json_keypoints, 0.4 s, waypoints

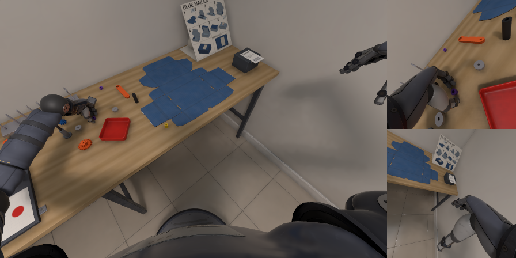R 379 -479 1128, 0 0 -100, 100 0 0, 96, tips 15 -12 123, 21 106 124, 4 106 125, -13 107 122, -28 104 102. L 640 395 815, 0 0 -100, -99 -16 0, 31, tips 15 -24 124, 24 -69 125, 7 -69 126, -10 -40 66, -21 -39 60. Base. Camera 120 -10 1395, 56 -8 -83, -14 -99 0
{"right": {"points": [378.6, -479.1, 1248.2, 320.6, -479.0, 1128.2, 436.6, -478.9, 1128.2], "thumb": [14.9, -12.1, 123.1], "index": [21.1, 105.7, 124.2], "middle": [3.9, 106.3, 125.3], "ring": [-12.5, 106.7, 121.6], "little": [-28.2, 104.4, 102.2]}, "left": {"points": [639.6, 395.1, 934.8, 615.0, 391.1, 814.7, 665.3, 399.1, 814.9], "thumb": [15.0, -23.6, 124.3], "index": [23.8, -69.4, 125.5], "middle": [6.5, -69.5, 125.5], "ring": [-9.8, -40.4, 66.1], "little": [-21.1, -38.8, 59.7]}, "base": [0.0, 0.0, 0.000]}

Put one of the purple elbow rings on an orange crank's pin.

{"right": {"points": [379.1, -478.9, 1248.3, 321.0, -478.7, 1128.3, 437.0, -478.6, 1128.3], "thumb": [14.9, -12.0, 123.1]}, "left": {"points": [639.1, 394.9, 934.7, 622.4, 392.3, 814.7, 657.0, 397.7, 814.8], "thumb": [15.1, -30.8, 124.3], "index": [23.8, -60.8, 125.5], "middle": [6.5, -59.4, 125.5], "ring": [-9.8, -40.2, 65.5], "little": [-20.8, -38.7, 59.7]}}
